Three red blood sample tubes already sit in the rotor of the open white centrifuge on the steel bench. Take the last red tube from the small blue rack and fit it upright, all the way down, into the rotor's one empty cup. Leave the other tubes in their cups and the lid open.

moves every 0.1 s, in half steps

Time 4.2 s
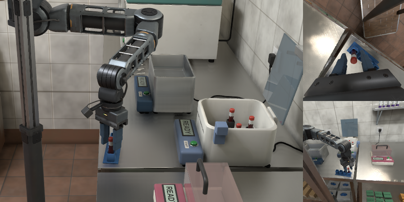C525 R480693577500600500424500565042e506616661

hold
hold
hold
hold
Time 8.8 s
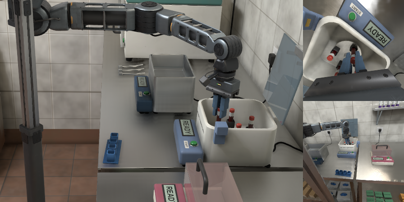C525 R567675601500600500424500565015e506612666

R499528501
R497528500
R497524500
R497514500
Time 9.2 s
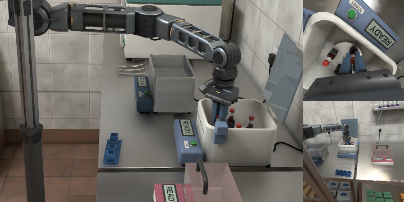C525 R567681601500600500424500565015e506615666

hold
hold
R497500500500500500521
hold
hold
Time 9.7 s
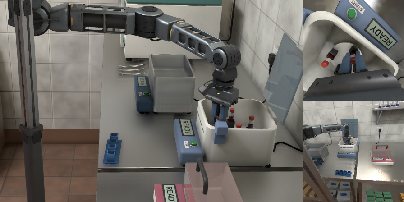C525 R567682601500600500424500565022e506615666

hold
hold
hold
R497482500
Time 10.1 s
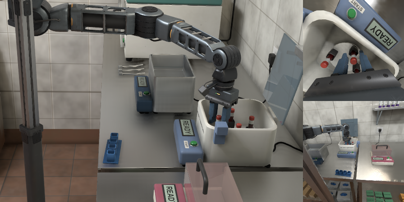C525 R567682601500600500424500565036e506616666

R497460500
R497436500
R497422500
R493418498
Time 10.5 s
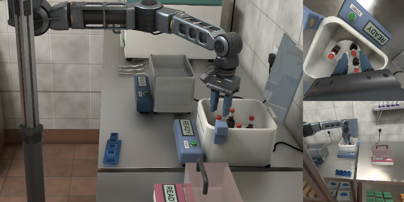C525 R567670601500600500424500565036e506610666

R484422498
R475430499
R463438499
R451444497
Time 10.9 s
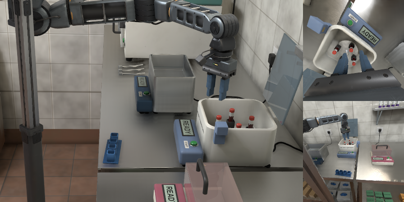C525 R562656600500600500424500565036e505602669

R439450497
R438456498
R446464498
R465474497
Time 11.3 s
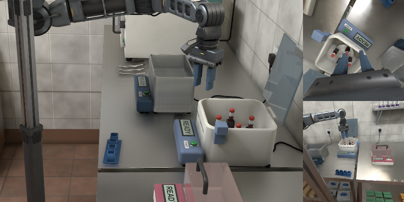C525 R551648600500600500424500565036e504596676

hold
hold
R497498500
hold
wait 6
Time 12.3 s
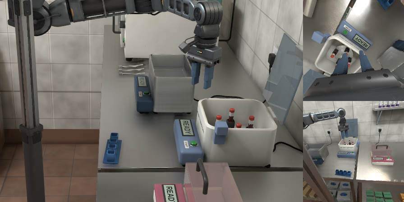C525 R550648600500600500424500564036e503596676

hold
hold
hold
hold
hold
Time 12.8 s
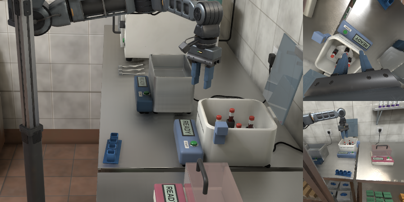C525 R550648600500600500424500564036e503596676

done
